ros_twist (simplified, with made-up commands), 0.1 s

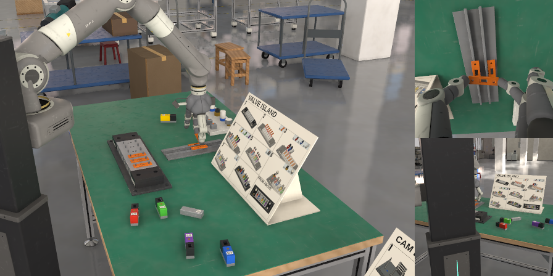R 592 -328 63, 0 0 -100, 82 58 0, 61, tips 0 -44 176, 30 104 173, 0 40 178, -30 106 172. Base. Camera -910 -951 809, 84 33 -42, 36 -93 0

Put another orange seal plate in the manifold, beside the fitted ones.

twist: {linear: {x: -0.145, y: 0.148, z: 0.053}, angular: {x: -0.04, y: 0.02, z: -1.13}}
gripper: {position: 0.046}
thumb: {thumb_x: 0.000, thumb_y: 0.000, thumb_z: 0.000}
index: {index_x: 0.000, index_y: 0.000, index_z: 0.000}
middle: {middle_x: 0.000, middle_y: 0.000, middle_z: 0.000}
ring: {ring_x: 0.000, ring_y: 0.000, ring_z: 0.000}
cmd_vel: {linear: {x: 0.000, y: 0.000}, angular: {z: 0.00}}
